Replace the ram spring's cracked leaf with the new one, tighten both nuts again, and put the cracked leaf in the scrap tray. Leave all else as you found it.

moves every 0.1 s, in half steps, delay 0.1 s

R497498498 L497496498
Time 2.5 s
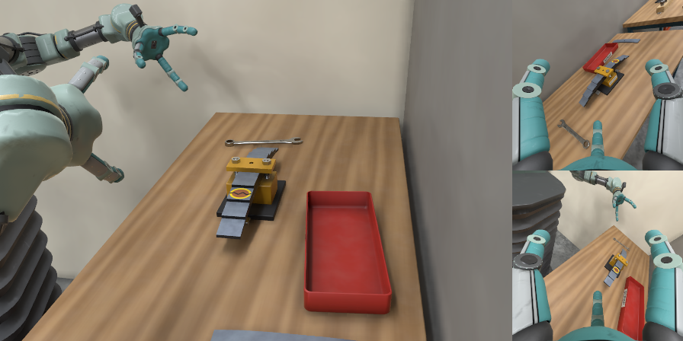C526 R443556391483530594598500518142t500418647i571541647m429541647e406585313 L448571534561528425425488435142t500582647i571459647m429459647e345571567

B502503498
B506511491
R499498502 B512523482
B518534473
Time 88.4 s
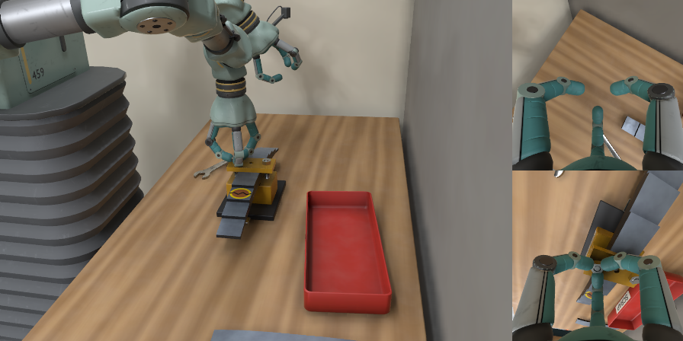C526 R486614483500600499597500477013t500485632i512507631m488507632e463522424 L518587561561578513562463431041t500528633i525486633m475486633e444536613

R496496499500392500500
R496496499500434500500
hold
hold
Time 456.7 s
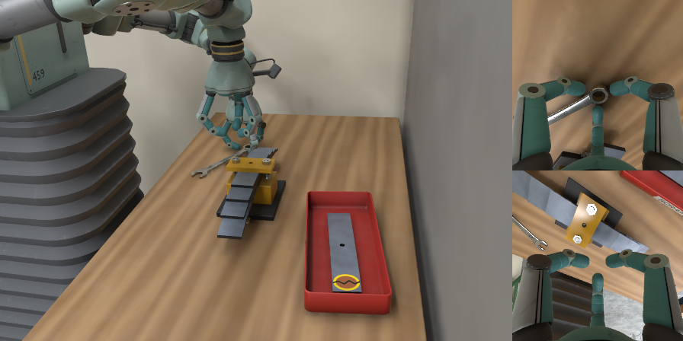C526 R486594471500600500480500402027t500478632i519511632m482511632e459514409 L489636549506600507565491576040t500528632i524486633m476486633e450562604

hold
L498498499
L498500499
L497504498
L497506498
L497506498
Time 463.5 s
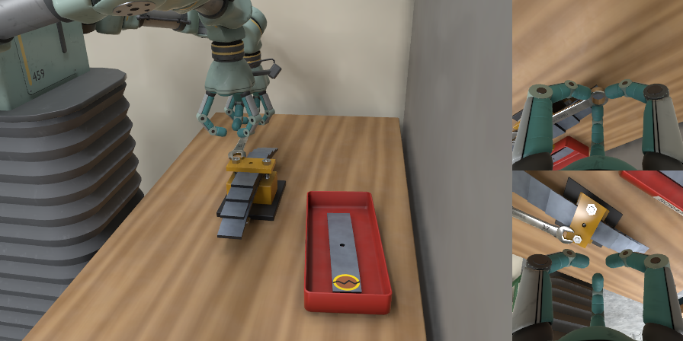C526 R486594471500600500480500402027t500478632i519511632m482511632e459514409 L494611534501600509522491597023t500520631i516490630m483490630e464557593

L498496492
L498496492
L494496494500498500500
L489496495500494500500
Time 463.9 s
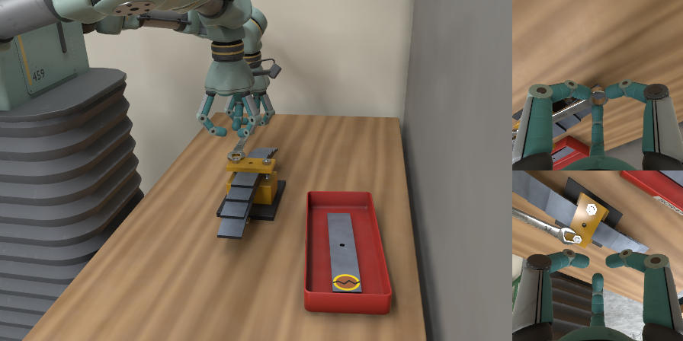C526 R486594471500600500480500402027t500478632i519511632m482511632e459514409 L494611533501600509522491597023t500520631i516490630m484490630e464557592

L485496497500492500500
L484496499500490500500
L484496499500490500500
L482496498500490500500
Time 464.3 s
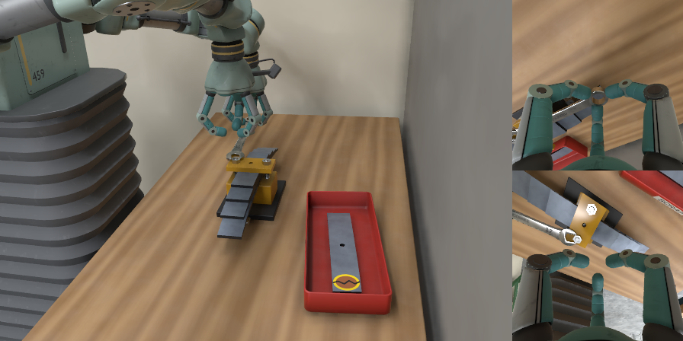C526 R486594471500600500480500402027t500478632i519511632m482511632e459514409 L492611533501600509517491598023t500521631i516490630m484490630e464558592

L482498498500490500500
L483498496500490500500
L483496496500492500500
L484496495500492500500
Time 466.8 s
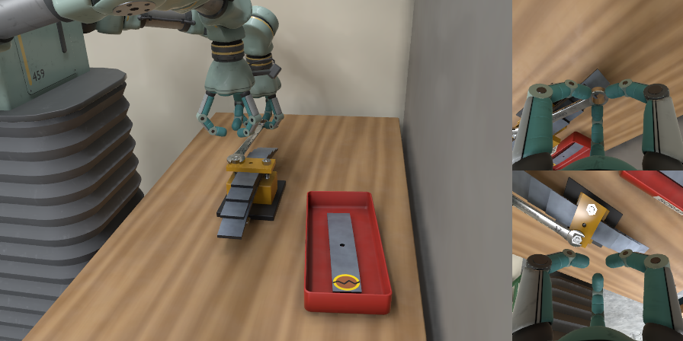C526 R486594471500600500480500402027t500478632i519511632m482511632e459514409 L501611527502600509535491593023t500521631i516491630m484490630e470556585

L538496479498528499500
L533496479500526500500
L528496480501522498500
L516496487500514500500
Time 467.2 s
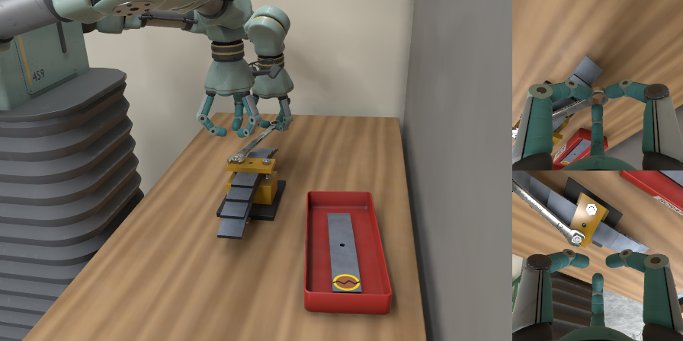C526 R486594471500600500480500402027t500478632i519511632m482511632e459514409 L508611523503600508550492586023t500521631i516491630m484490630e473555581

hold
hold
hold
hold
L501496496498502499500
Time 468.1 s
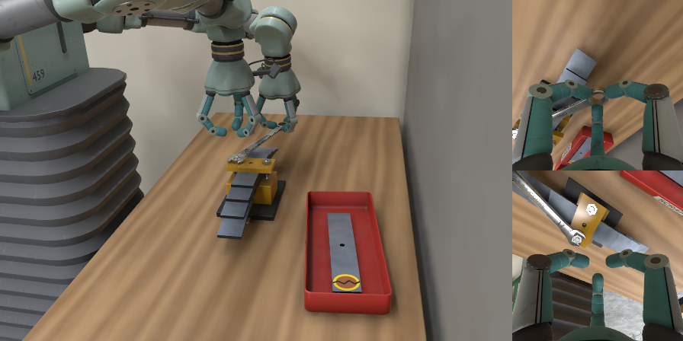C526 R486594471500600500480500402027t500478632i519511632m482511632e459513409 L511611521504600508558492581023t500521631i516491630m484490630e474554578

L509496489500508500500
L508496491500508500500
L507496490498508499500
L507496490498508499500
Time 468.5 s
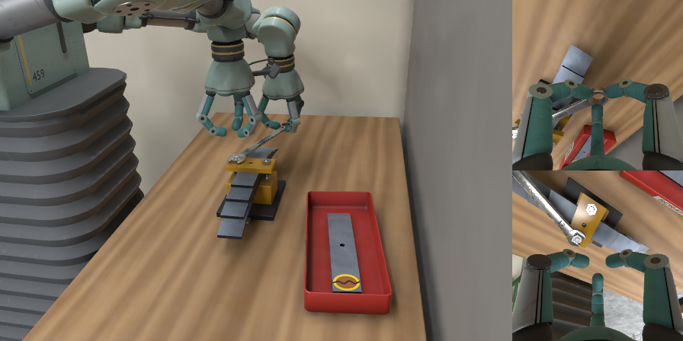C526 R486594471500600500480500402027t500478632i519511632m482511632e459514409 L513611520504600507562491578023t500521631i516491630m484490630e475554576

L508496488500508500500
L508496488500508500500
L508496488500508500500
L507496490500508500500
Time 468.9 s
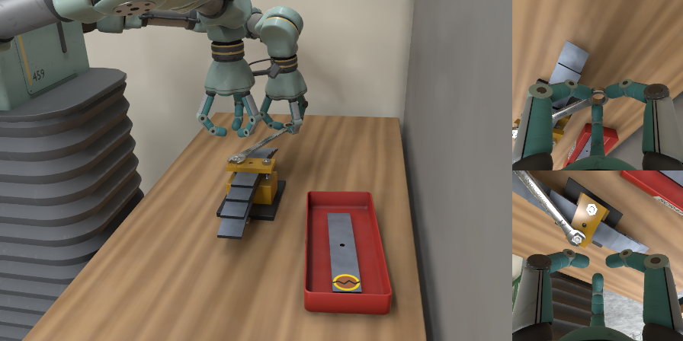C526 R486594472500600500480500402027t500478632i519511632m482511632e459514409 L515611518505600507566492575023t500521631i516491630m484490630e476553575

L507496490500508500500t500490496i482508486m516510486
L508496488500508500500
L508496488500508500500
L508496488500508500500
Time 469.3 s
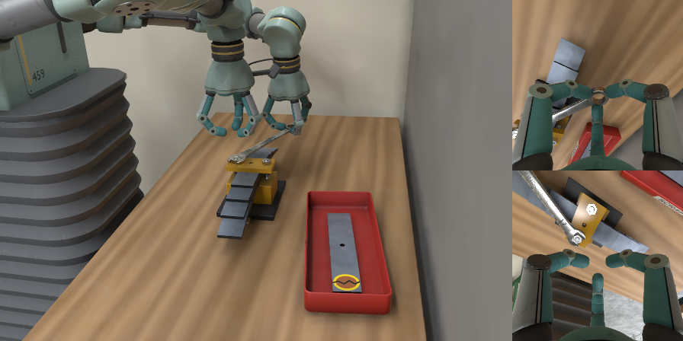C526 R486594472500600500480500402027t500478632i519511632m482511632e459513409 L517611517505600507569492571023t500521631i516491630m484490630e477553573

L508496488500508500500
L508496488498508499500
L508496488498508499500
L508496488500506500500
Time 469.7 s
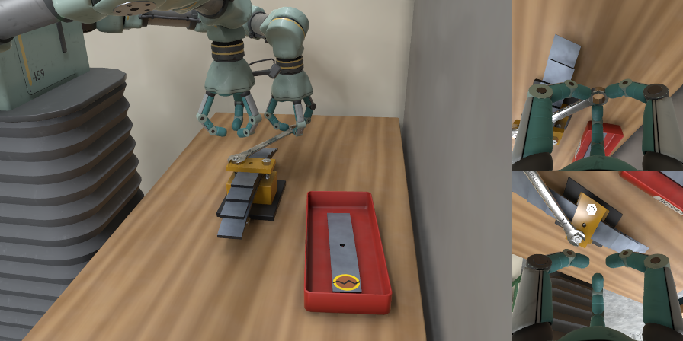C526 R486594471500600500480500402027t500478632i519511632m482511632e459513409 L518611515506600506573492568023t500521631i516490630m484490630e478553571

L508496488500506500500
L508496488500508500500
L506496487500508500500
L506496487500508500500
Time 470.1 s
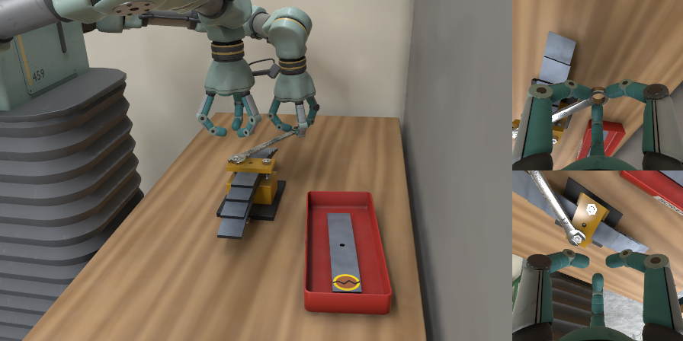C526 R486594471500600500480500402027t500478632i519511632m482511632e459513409 L520611514506600506576492564023t500521631i516490630m484490630e479552570

L506496487500506500500
L505496489498506499500
L504496491498506499500
L504496491
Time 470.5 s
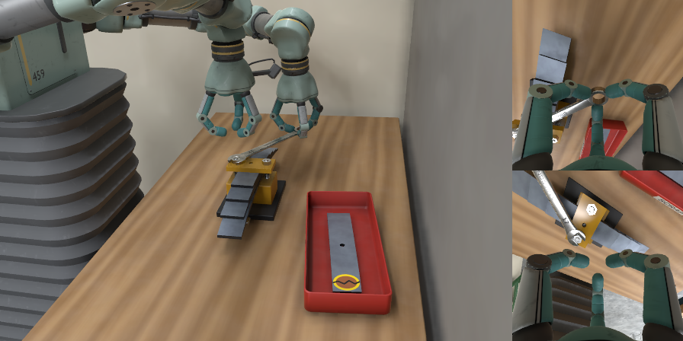C526 R486594471500600500480500402027t500478632i519511632m482511632e459514409 L521611512506600506579491561023t500521631i516490630m484490630e480552568

L504496491500504500500
L504496491500504500500
L503496492500504500500
L503496492500504500500
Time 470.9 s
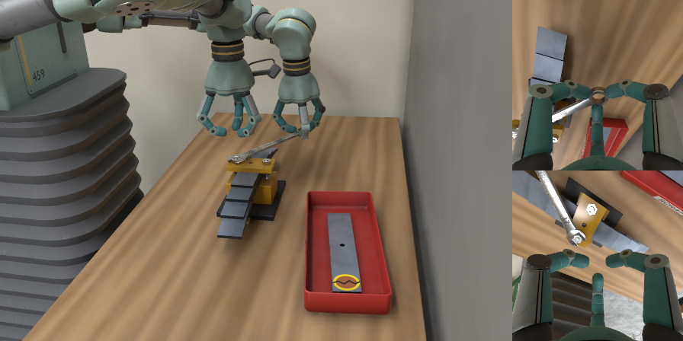C526 R486594471500600500480500402027t500478632i519511632m482511632e459513409 L522611511507600505581491559023t500521631i516490630m484490630e480552567

L502496494500504500500
L503496492500504500500
L503496492500504500500
L503496492500504500500
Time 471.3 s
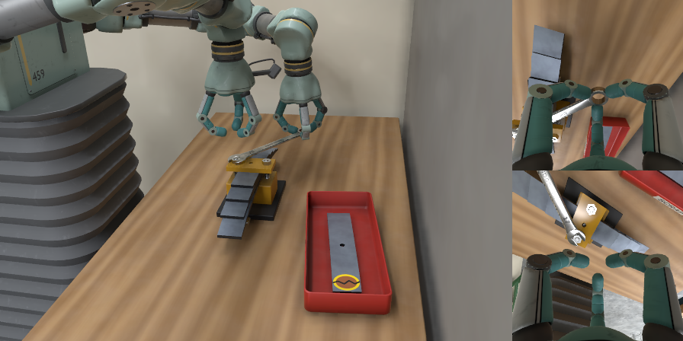C526 R486594471500600500480500402027t500478632i519511632m482511632e459513409 L523611510507600505582491556023t500521631i516490630m484490630e480552566

L503496492500504500500
L501496491500504500500
L501496491500504500500
L503496492500504500500
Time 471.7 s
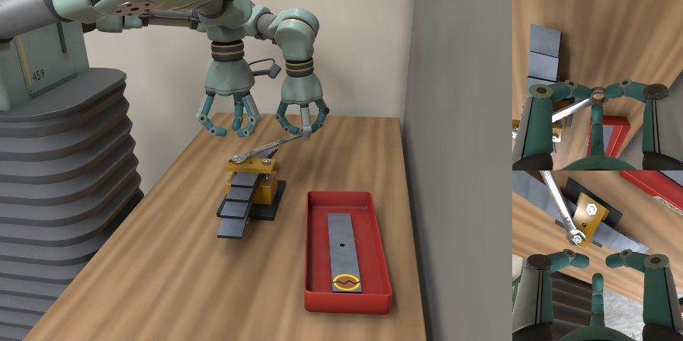C526 R486594471500600500480500402027t500478632i519511632m482511632e459513409 L524611509507600505584491554023t500521631i516490630m484490630e481552565

L503496492500504500500
L504496491500504500500
L502496489500504500500
L502496489498504499500
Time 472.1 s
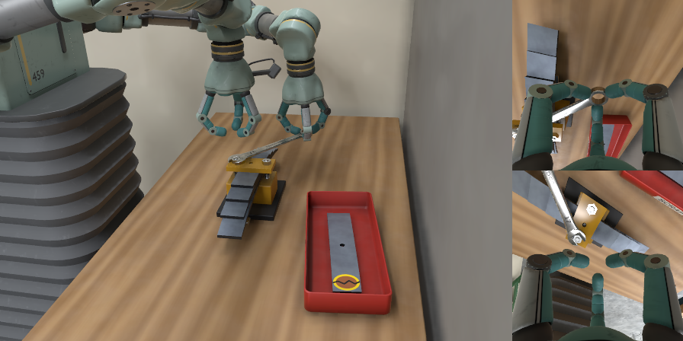C526 R486594471500600500480500402027t500478632i519511632m482511632e459513409 L524611508507600505585491552023t500521631i516490630m484490630e481551564

L501496491498506499500
L501496491
L501496491500504500500
L502496489500504500500
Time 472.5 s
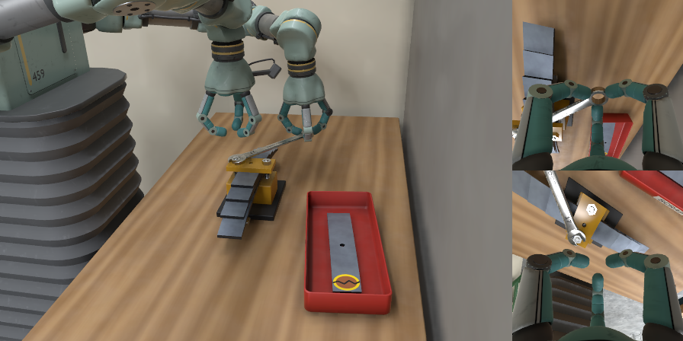C526 R486594472500600500480500402027t500478632i519511632m482511632e459514409 L525611507507600505586491550023t500521631i516490630m484490630e482551563

L502496489500504500500
L502496489500506500500
L502496489
L502496489500504500500
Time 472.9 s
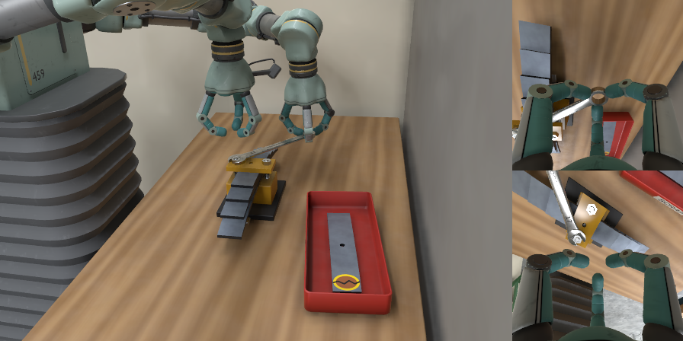C526 R486594471500600500480500402027t500478632i519511632m482511632e459514409 L526611506507600505588491547023t500521631i516490630m484490630e482551562

L502496489500504500500
L501496491500506500500
L502496489
L502496489500504500500
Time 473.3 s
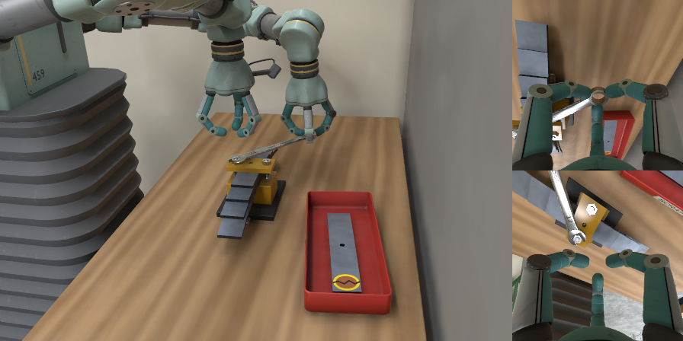C526 R486594471500600500480500402027t500478632i519511632m482511632e459513409 L526611505507600505589491544023t500521631i516490630m484490630e482551560

L502496489500504500500
L502496489500504500500
L501496491500504500500
L501496491500504500500
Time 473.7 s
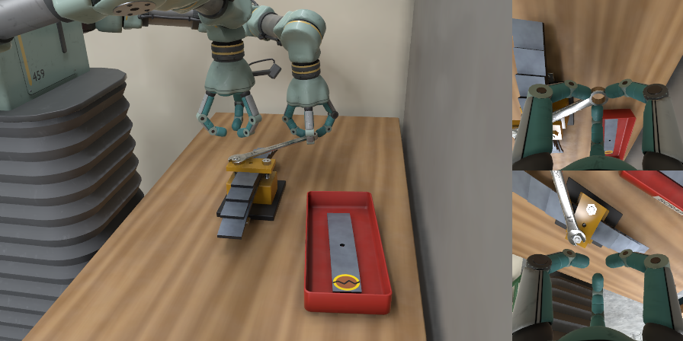C526 R486594471500600500480500402027t500478632i519511632m482511632e459513409 L527611503507600505590491542023t500521631i516490630m484490630e483551559

L501496491500504500500
L501496491498504499500
L501496491498504499500
L501496491500504500500
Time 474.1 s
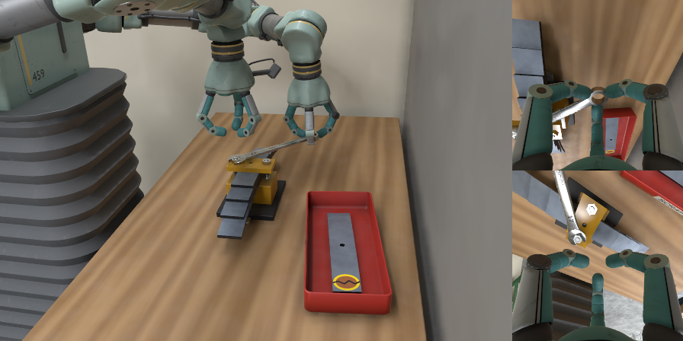C526 R486593472500600500480500402027t500478632i519511632m482511632e459513409 L527611503508600504591491540023t500521632i516490630m484490630e483551558

L497496498500498500500
L497496498500498500500
hold
hold
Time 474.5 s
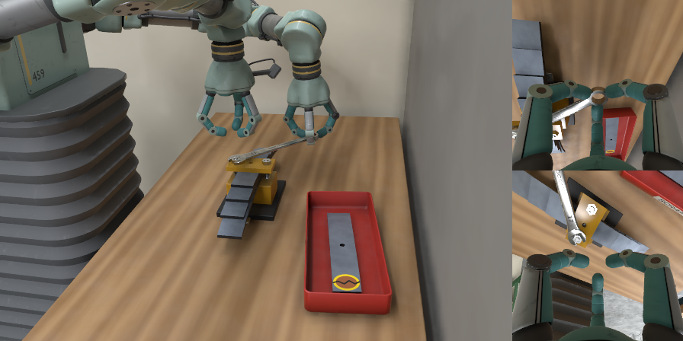C526 R486594471500600500480500402027t500478632i519511632m482511632e459514409 L527611503508600504591491540023t500521632i516490630m484490630e483551558

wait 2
L499494494500502500500
L501494491500504500500
L502494489
L503496488500504500500
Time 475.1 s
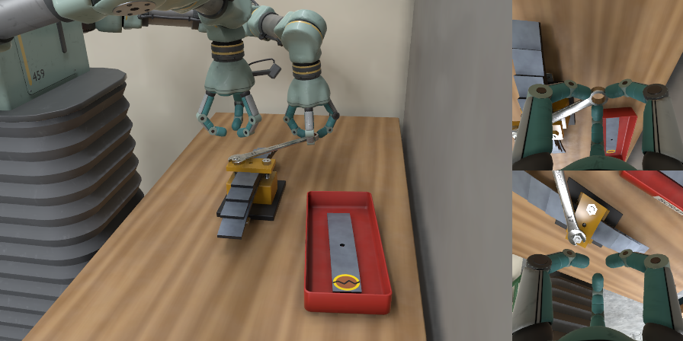C526 R486594472500600500480500402027t500478632i519511632m482511632e459513409 L527611503508600504592491539023t500521632i516490630m484490630e483550558

hold
hold
L501494491498502499500t500490495i481509485m514511487
hold
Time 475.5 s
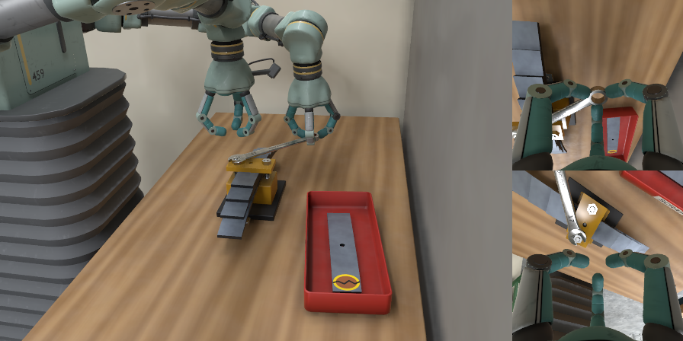C526 R486593472500600500480500402027t500478632i519511632m482511632e459514409 L528611502507600505592492538023t500520632i517490630m485490630e483550557

hold
hold
L502496489
L503496488500502500500
L502494487
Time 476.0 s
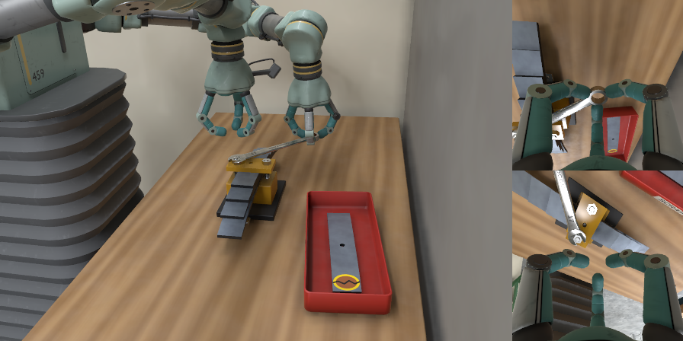C526 R486594472500600500480500402027t500478632i519511632m482511632e459514409 L528611502507600504592492537023t500520632i517490630m485490630e483550557

L503494485498504499500
hold
hold
Lt500490494i481509485m512509488
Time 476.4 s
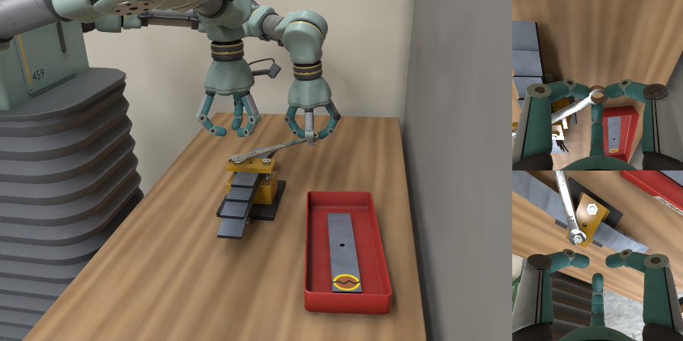C526 R486593472500600500480500402027t500478632i519511632m482511632e459514409 L528611502507600504593492536023t500521632i518490630m486491630e483550557

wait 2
L498494496500496500500
L495494504500492500500
L495494504498492499500
L496494502498494499500
L501494503
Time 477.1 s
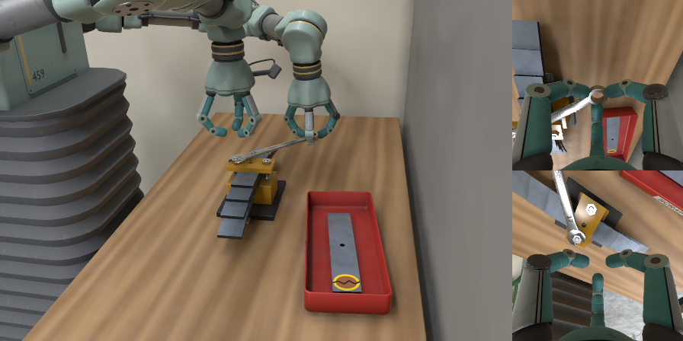C526 R486594471500600500480500402027t500478632i519511632m482511632e459514409 L527611502508600504592491538023t500521632i518490630m486491630e483550558

L506494506
L511496512
L516496515i480510484m512510489
L521494519
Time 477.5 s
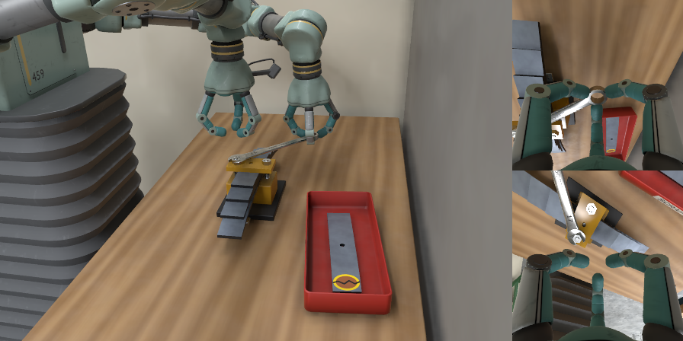C526 R486593471500600500480500402027t500478632i519511632m482511632e459513409 L528611503507600504592492539023t500520632i518489630m486490630e483551558

L522490517
L517482514
L511476509
L499470502
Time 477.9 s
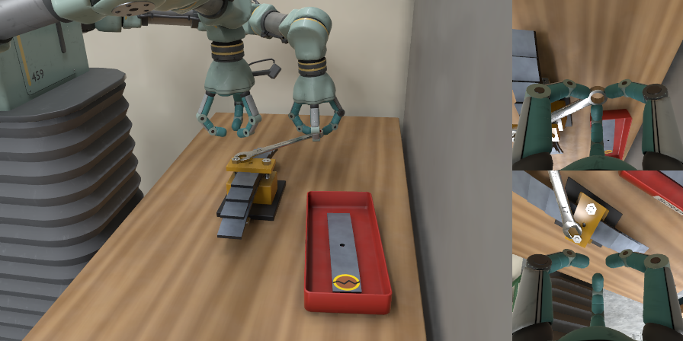C526 R486594471500600500480500402027t500478632i519511632m482511632e459514410 L531610506508600504591491539023t500520632i518490630m485490630e483549559

L496462499
L494456498
L496456499t500489494i484511486m516506488
L496468499
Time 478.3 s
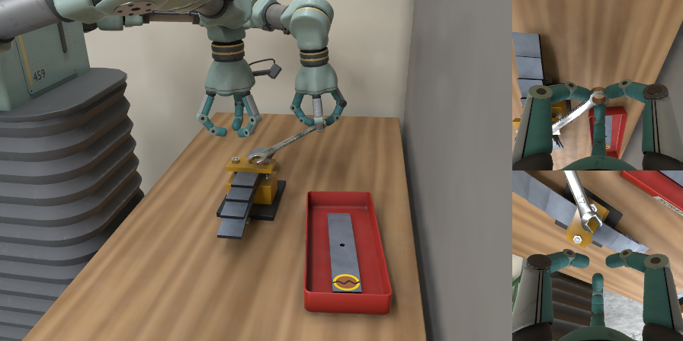C526 R486594471500600500480500402027t500478632i519511632m482511632e459513409 L532604506508600504591491540022t500520631i514489629m482495630e483546560

hold
L497494498501500503500t500492497i485512486m518504488
hold
L497496498
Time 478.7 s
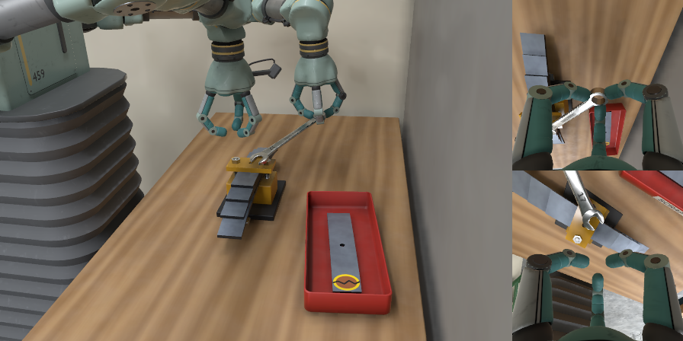C526 R486594471500600500480500402027t500478632i519511632m482511632e459513410 L532601506508600504591491540022t500519630i515488629m482494630e483544560

Li485513485m518503487
L501494503500498500500
L505494508500496500500
L513494513498494499500i484513485m518502488
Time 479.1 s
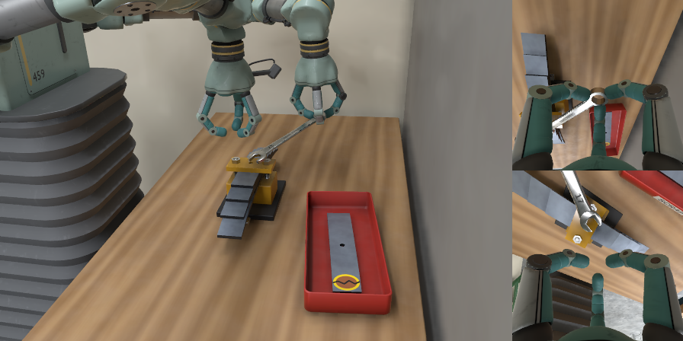C526 R486594471500600500480500402027t500478632i519511632m482511632e459513409 L532601506507600504591492540022t500519630i515489629m483494630e484543559

L517494518498492499500
L524494525498488499500
L525492531500486500500
L527494539500482500500
